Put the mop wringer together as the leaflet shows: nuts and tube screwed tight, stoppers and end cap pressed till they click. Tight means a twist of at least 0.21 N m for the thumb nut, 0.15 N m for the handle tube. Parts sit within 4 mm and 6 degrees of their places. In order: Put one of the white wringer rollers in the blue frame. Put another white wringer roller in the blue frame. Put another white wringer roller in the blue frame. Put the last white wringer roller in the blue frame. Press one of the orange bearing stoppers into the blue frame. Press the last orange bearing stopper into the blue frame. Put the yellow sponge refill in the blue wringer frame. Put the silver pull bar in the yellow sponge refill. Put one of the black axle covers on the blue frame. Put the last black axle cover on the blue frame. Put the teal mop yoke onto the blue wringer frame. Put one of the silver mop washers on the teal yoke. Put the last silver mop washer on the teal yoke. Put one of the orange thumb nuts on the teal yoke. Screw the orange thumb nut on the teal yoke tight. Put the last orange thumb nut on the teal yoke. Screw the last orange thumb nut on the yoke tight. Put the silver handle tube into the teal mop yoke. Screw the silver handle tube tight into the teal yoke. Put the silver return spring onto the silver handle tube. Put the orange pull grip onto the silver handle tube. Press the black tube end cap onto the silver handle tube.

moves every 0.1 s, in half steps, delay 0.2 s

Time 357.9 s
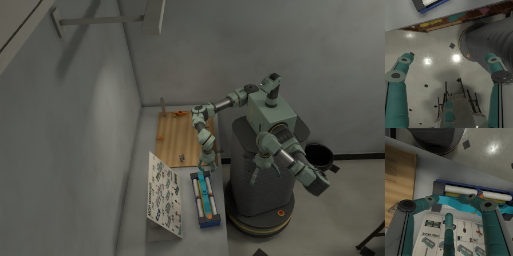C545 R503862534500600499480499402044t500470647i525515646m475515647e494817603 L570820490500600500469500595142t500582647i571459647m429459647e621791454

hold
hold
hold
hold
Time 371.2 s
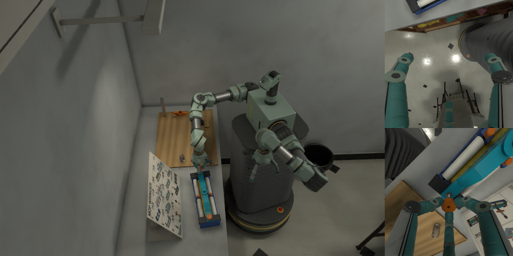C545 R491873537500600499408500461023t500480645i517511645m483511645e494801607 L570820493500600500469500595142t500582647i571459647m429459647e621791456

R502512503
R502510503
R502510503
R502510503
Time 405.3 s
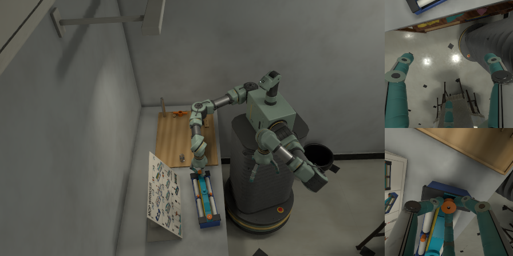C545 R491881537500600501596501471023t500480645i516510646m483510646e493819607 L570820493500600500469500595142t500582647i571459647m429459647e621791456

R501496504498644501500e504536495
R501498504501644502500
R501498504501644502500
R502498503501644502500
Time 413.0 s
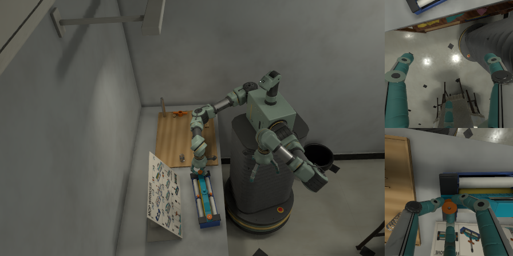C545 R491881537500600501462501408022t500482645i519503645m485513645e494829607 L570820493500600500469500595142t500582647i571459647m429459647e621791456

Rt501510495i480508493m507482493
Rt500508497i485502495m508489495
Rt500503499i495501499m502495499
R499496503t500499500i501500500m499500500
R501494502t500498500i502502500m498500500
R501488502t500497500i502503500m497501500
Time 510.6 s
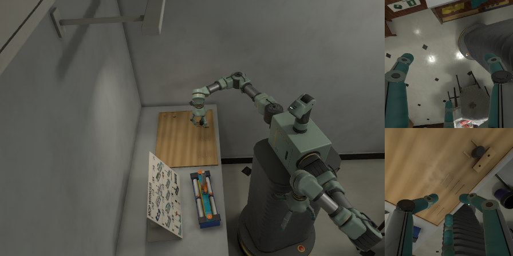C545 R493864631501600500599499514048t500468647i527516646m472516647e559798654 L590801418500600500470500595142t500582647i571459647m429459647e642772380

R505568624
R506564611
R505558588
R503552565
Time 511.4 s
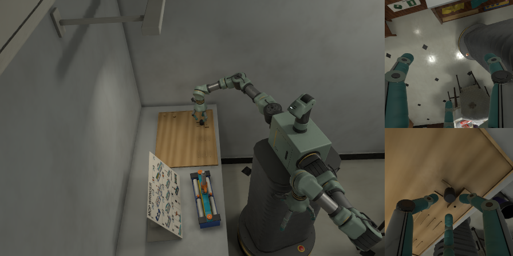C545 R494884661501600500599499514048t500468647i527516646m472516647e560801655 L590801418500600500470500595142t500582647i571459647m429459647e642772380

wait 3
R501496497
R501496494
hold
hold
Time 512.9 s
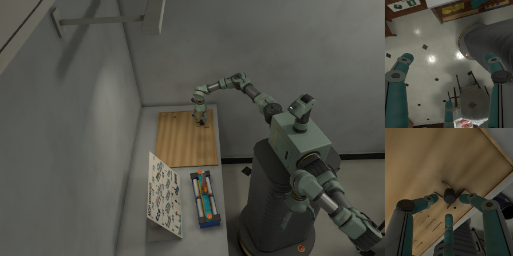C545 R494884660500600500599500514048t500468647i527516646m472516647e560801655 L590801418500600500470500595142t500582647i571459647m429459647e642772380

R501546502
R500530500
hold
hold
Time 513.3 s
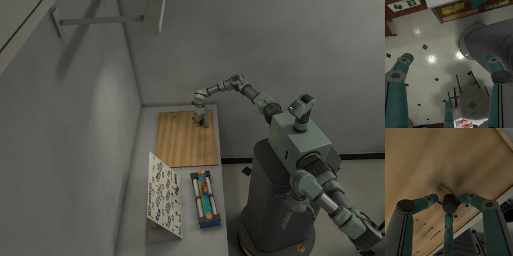C545 R494893661500600500599500515048t500468647i527516646m472516647e558803654 L590801418500600500470500595142t500582647i571459647m429459647e642772380

Rt500505499i497498500m504498500
Rt500512499i490494500m510495500
R503498501t500505499i496497499m505498499
Rt500509497i489494496m512494495
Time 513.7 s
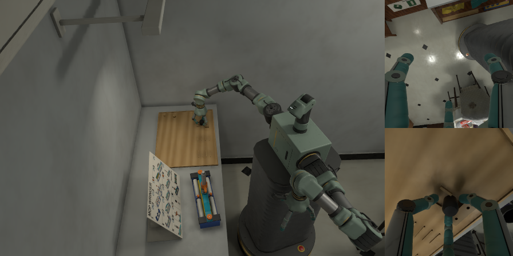C545 R494894661500600500599501515039t500473646i524514647m476513647e557803653 L590801418500600500470500595142t500582647i571459647m429459647e642772380

Rt500514495i483490492m518490491
Rt500515494i482490491m518490491
hold
Rt500507497i489495495m512494495
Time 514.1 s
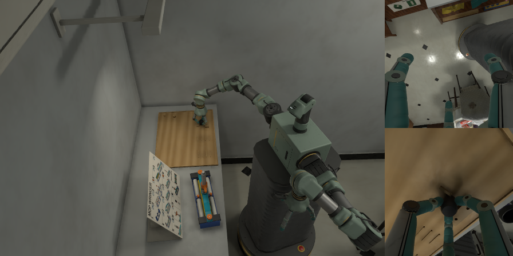C545 R494894661499600500599501515026t500480645i519510645m481510645e557803653 L590801418500600500470500595142t500582647i571459647m429459647e642772380

hold
R502492499
R502486499
R502476499
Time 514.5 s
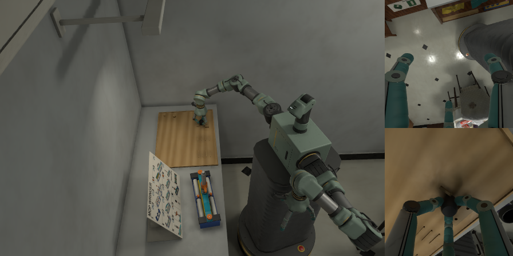C545 R494894661499600500599501515027t500480645i519510645m481510645e557803653 L590801418500600500470500595142t500582647i571459647m429459647e642772380

R503470501
R503460501
R502454499
R502448499
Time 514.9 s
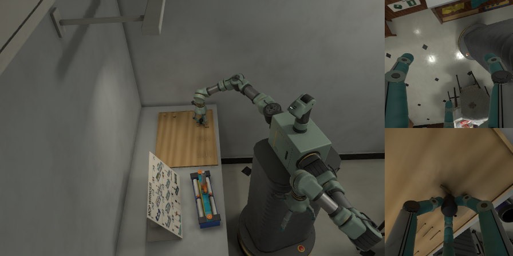C545 R494890661499600500599501515027t500480645i519511645m481510645e559802654 L590801418500600500470500595142t500582647i571459647m429459647e642772380

R503450498
R502462499
hold
hold
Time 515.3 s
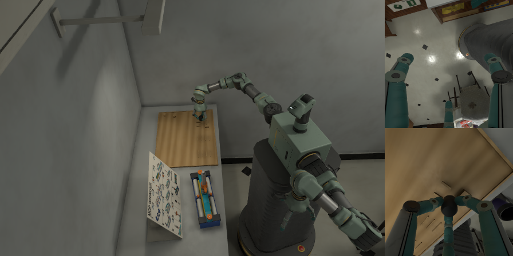C545 R494882661499600500599501515027t500480645i519511645m481510645e561800655 L590801418500600500470500595142t500582647i571459647m429459647e642772380

R502496499
hold
hold
R503484469500496500500
R505468435500490500500
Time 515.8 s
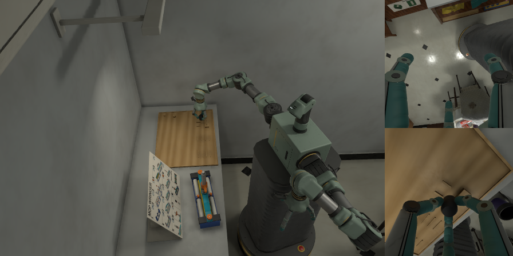C545 R494882661499600500599501515027t500480645i519511645m481510645e561800655 L590801418500600500470500595142t500582647i571459647m429459647e642772380

R503452400500484500500
R504444380500482500500
R504440368500478500500i488495495m513495494
R505438362500476500500
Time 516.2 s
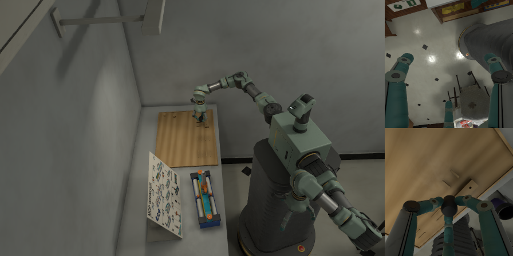C545 R494876647499600500597501522027t500480645i519510645m481510645e562799656 L590801418500600500470500595142t500582647i571459647m429459647e642772380

R505438362499476498500i487495495m514494494
R504438361499474498500i488495495m513494494
R504438361499472498500e445492472 Le498498501
R506438361500470500500e437488467
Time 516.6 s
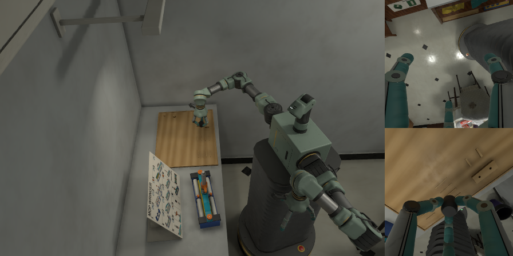C545 R494867627499600500594501534027t500480645i519511645m481511645e560799655 L590801418500600500470500595142t500582647i571459647m429459647e642772380

R505438362500470500500e430484460
R505438362500470500500e427482452
R505438362500470500500
R505438362500468500500
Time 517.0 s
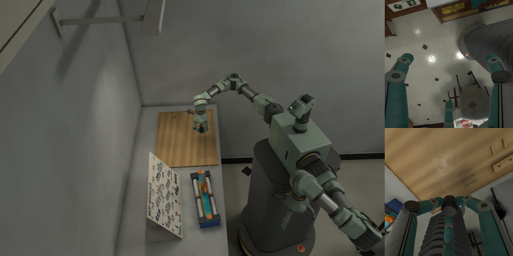C545 R495856600500600500586500552027t500480645i519511645m481511645e547796648 L590801418500600500470500595142t500582647i571459647m429459647e642772380

R505438362499468498500
R505438362499468498500
R505438362499468498500
R506438361500468500500
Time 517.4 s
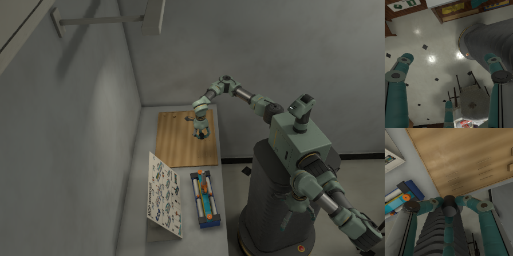C545 R495847580500600500576500565027t500480645i519511645m481511645e537794640 L590801418500600500470500595142t500582647i571459647m429459647e642772381

R505438362500470500500
R505438362500472500500
R505438362498472501500
R505438362498472501500
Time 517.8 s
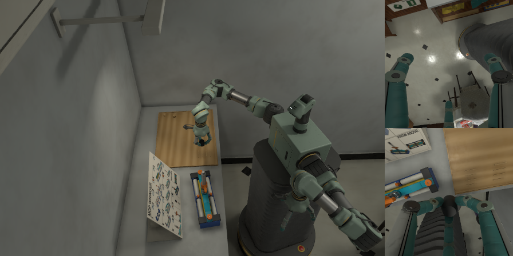C545 R495837556500600500563500578027t500480645i519511645m481511645e523788623 L590801418500600500470500595142t500582647i571459647m429459647e642772381

R505438362498474501500
R506438364500476500500
R506440364500478500500
R505442367500480500500
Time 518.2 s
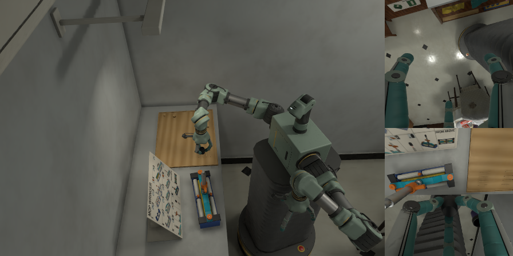C545 R495826533500600500550500587027t500480645i519511645m481511645e513780603 L590801418500600500470500595142t500582647i571459647m429459647e642772381

R505448377497482499500
R505458391498486501500
R503476414498490501500i486495494m514494493
R503490436t500506498i487495495m513494494
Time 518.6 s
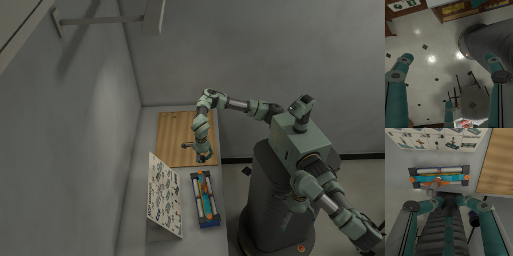C545 R496816508500600500538500592027t500480645i519511645m481511645e510770576 L590801417500600500470500595142t500582647i571459647m429459647e642772381

R502500463
R502500484
hold
hold
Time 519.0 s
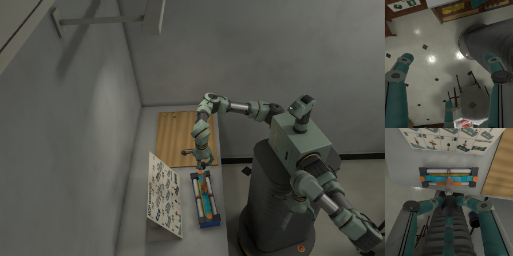C545 R496816499500600500536500593027t500479645i519511645m481511645e510769567 L590801417500600500470500595142t500582647i571459647m429459647e642772381

hold
hold
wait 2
R502498506
hold
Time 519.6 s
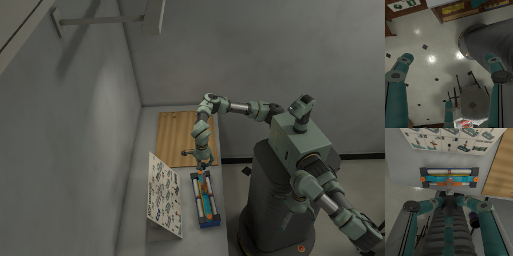C545 R496816499500600500536500593027t500479645i519511645m481511645e510769567 L590801417500600500470500595142t500582647i571459647m429459647e642772381

R502498506
hold
hold
hold
hold
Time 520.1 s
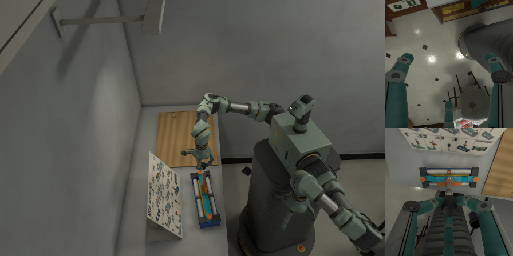C545 R496816499500600500536500593027t500479645i519511645m481511645e510769567 L590801417500600500470500595142t500582647i571459647m429459647e642772381

hold
R503508505494500502500t500510496i484492492m517493492
R505516504489500505500t500511495i483492491m518492491
R505526504
R502528503
R502530503
R501530502
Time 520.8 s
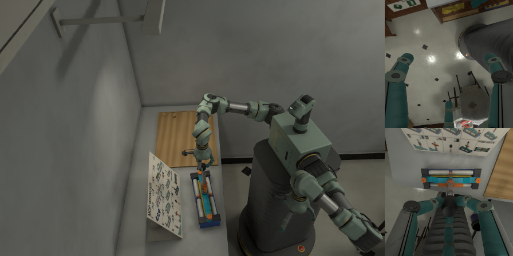C545 R496819499498600496536505593026t500480645i519511645m482511645e509773570 L590801418500600500470500595142t500582647i571459647m429459647e642772381

R504526502
R502520503
R502514503
R502512503
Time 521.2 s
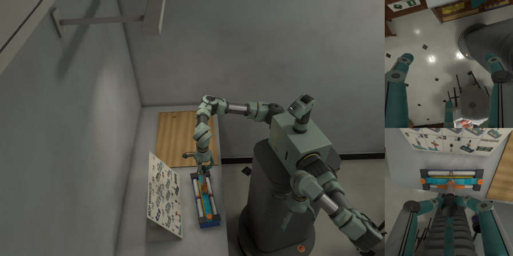C545 R496824499498600495536505593026t500480645i519511645m482511645e508776571 L590801417500600500470500595142t500582647i571459647m429459647e642772381

hold
hold
hold
hold
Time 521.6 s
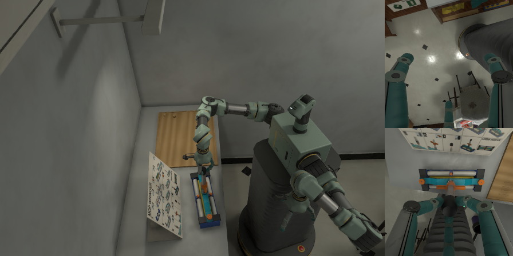C545 R496826499498600495536505593026t500480645i519511645m481511645e508778571 L590801418500600500470500595142t500582647i571459647m429459647e642772381

R502502503
R501508504
R499512503
R501514502
R501514502
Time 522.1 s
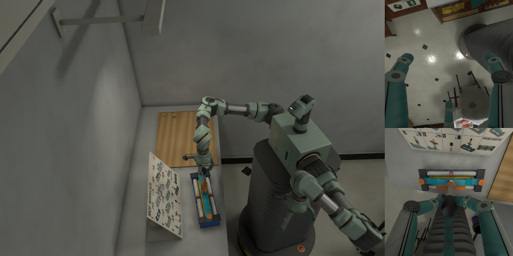C545 R496828499498600495536505593026t500480645i519511645m481511645e508779571 L590801417500600500470500595142t500582647i571459647m429459647e642772381

R502514503t500511495i482491491m520491490
Rt500513494i479489489m522489488
Rt500515493i477488487m524488486
R499504503t500516492i476488486m525488485
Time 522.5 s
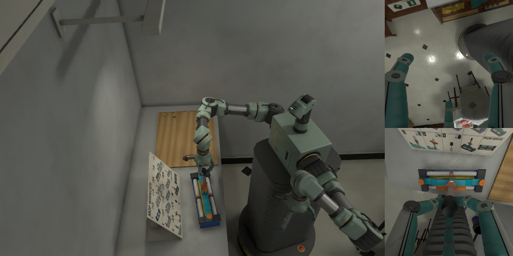C545 R497829499497600495536506593026t500480645i519511645m482511645e507780571 L591801418500600500470500595142t500582647i571459647m429459647e642772381

R499498503
R499492503m525488486
R499488503
hold
R502490503
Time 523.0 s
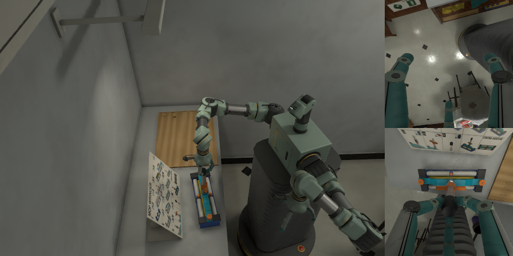C545 R496828499498600495536505593026t500480645i519511645m482511645e508779571 L590801417500600500470500595142t500582647i571459647m429459647e642772381

hold
hold
hold
R502494503t500513494i481490490m520491490
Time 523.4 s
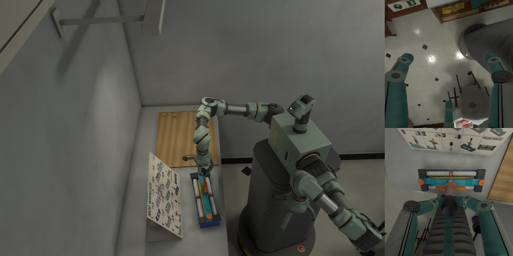C545 R496828499498600495536505593026t500480645i519511645m482511645e508779571 L590801417500600500470500595142t500582647i571459647m429459647e642772381

R502496503t500504498i493497497m507497497
R502494503t500499500i501500500m499500500
R502490503t500498500i502501500m498501500
R501478502t500497500i503501500m498501500
R504466502t500501500i499500500m501500500
R509450503t500496500i503502500m497502500e506476494
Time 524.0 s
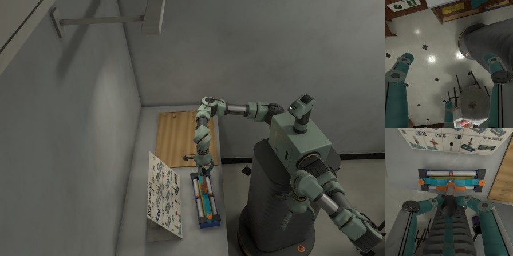C545 R496827499498600495536505593031t500478645i521512646m479512646e508778571 L591801418500600500470500595142t500582647i571459647m429459647e642772381

R522436504t500495500i504502500
R550430503t500485501i512507501m488507500
R579434503t500495501i505503501m496502501
R596448504t500490501i509505501m491505501
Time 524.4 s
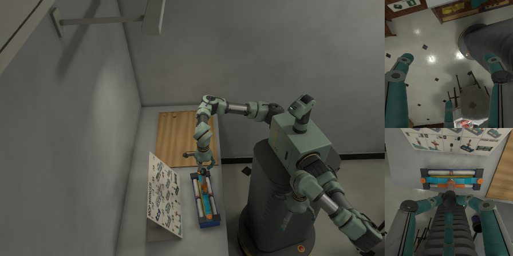C545 R497821499498600495536505593036t500475645i523513646m477513646e509775571 L590801417500600500470500595142t500582647i571459647m429459647e642772381

R599460504t500485500i513508500m487508500
R589472504t500477500i520512500m480512500
R574482504t500474500i523513500m477513500
R551488505t500474500i524514500m476514500
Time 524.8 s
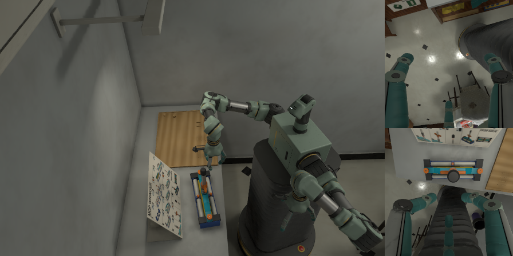C545 R513810499497600495536506593069t500457647i537521647m464521647e511768570 L591801417500600500470500595142t500582647i571459647m429459647e642772381

Rt500473500i521512500m478512500
R509496503t500484500i516509499m484509499
Rt500492500
Rt500498499
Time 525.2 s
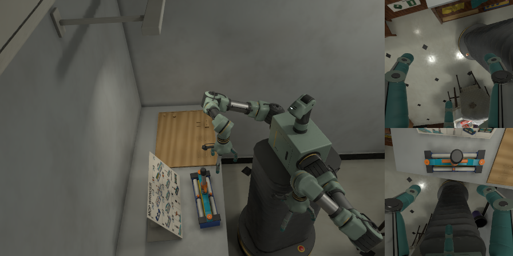C545 R521809499497600495536505593129t500426647i563536647m438536648e511767569 L590801417500600500470500595142t500582647i571459647m429459647e642772381

hold
hold
hold
hold
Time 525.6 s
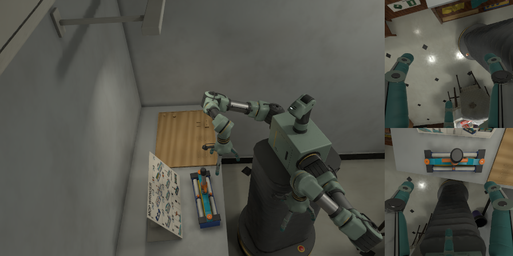C545 R521809499498600495536505593142t500418646i571541646m429541647e511767569 L590801418500600500470500595142t500582647i571459647m429459647e642772381

hold
hold
hold
hold
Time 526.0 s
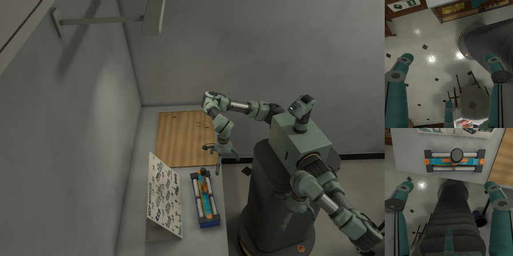C545 R521809499498600495536505593142t500418646i571541646m429541647e511767569 L590801417500600500470500595142t500582647i571459647m429459647e642772381

hold
hold
hold
hold
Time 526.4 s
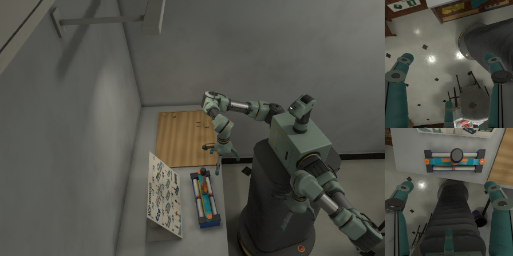C545 R521809499498600495536505593142t500418646i571541646m429541647e511767569 L590801417500600500470500595142t500582647i571459647m429459647e642772381

done
